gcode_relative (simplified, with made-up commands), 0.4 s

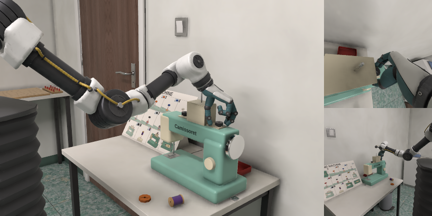R 550 -529 255, 0 0 -100, 59 -81 0, 43, tips 15 18 124, 23 75 125, 7 76 125, -10 40 64, -21 39 59. Base. Camera -429 -879 559, 84 49 -24, 51 -86 1

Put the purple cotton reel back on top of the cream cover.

G91 G1 X-1.7 Y0.1 Z22.2 A0.1 B0.1 C2.5 S42.2
M100 (ring) 0.2 -0.1 2.6
